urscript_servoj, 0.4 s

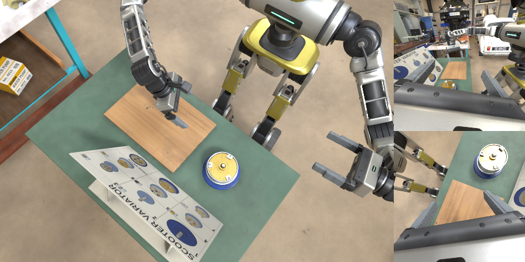R joints 93 43 -95 91 -59 77 -73, 439 -113 153, -23 45 -86, 88 47 1, 110. L joints 29 44 13 90 -49 101 -70, 402 283 307, 1 -100 -7, -96 1 -30, 110. Torso joints 410. Base. Camera 794 141 1002, -34 -20 -92, -56 83 3
servoj([1.6312, 0.7431, -1.6562, 1.5964, -1.0277, 1.3457, -1.2805]) # right
rq_move(1) # right
servoj([0.5112, 0.7669, 0.2194, 1.5723, -0.8514, 1.7651, -1.2156]) # left
rq_move(0) # left
set_torso([0.410])
set_base([0.000, 0.000, 0.0000])

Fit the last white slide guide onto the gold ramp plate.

halt
